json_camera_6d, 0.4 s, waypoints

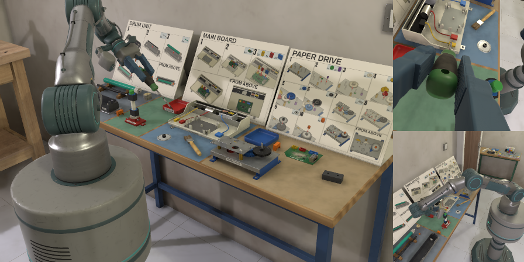R -202 -208 1695, 63 75 -20, -66 38 -64, 31. Base. Camera 741, -6 -89 -46
{"arm": {"position": [-0.202, -0.208, 1.695], "rotation": [0.403, -0.540, -0.738, -0.664, 0.382, -0.643], "gripper": 0.031}, "base": [0.000, 0.000, 0.000]}

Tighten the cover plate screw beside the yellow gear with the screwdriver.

{"arm": {"position": [-0.203, -0.204, 1.697], "rotation": [0.405, -0.538, -0.739, -0.664, 0.383, -0.642], "gripper": 0.018}, "base": [0.000, 0.000, 0.000]}
